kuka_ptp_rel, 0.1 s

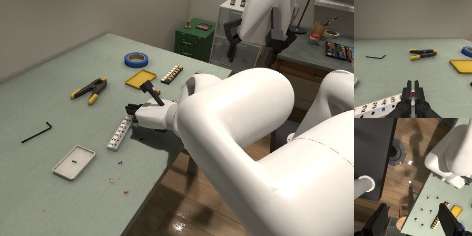R joints 44 -32 -12 124 -4 83 -73, 352 -171 1108, 4 8 -100, 96 29 6, 89. L joints 26 40 20 98 -130 46 137, 653 -102 886, 94 -17 -29, -18 -98 0, 6. Camera 368 387 1362, 20 -72 -67, -94 -34 7

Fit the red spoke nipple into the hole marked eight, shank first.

L: PTP_REL {A1 0.13, A2 0.51, A3 0.05, A4 -0.47, A5 -0.16, A6 -0.09, A7 -0.01}
L: GRIP(7.0)
